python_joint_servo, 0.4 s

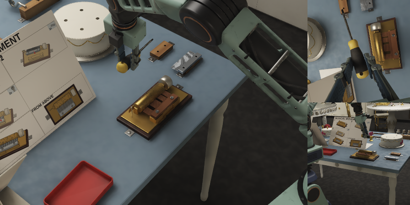R joints -24 53 -30 74 16 47 72, 692 24 952, 21 -18 -96, -95 -28 -15, 33. Torso joints 404. Base. Camera -134 626 1859, 52 -44 -73, -64 -77 1
arm.servo_j([-0.423, 0.932, -0.525, 1.284, 0.286, 0.822, 1.250])
arm.gripper.move(0.033)
torso.move(0.404)
base.move(0.000, 0.000, 0.000)

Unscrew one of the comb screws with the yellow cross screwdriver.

arm.servo_j([0.010, 0.603, -0.214, 1.602, 0.799, 0.745, 1.018])
arm.gripper.move(0.002)
